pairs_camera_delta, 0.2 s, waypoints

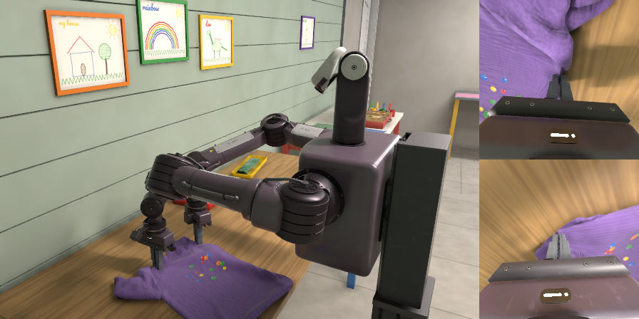R -143 281 1352, 0 95 31, 56 25 -79, 3. L -258 332 1224, 0 95 30, -86 -15 49, 4. Base. Camera 1486, 0 -95 -31

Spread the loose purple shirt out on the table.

R: position x=+0 y=-7 z=-1 rotation rx=+0.5 ry=-3.5 rz=-0.7 grip=-3 | L: position x=+4 y=-11 z=-7 rotation rx=+0.5 ry=+0.7 rz=+1.2 grip=+2 | base forward=+0 left=+0 turn_left=+0.0
